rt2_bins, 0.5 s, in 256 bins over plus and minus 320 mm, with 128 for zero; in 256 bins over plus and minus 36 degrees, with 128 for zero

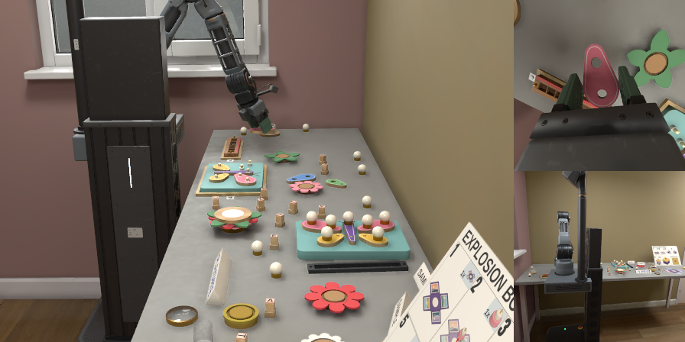R 148 -378 99, 30 -37 -88, -79 -61 -1, 57. Base. Camera -1972 -454 612, 95 4 -30, 4 -100 -2

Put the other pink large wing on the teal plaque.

0 118 129 129 141 134 65 106 128 128 128
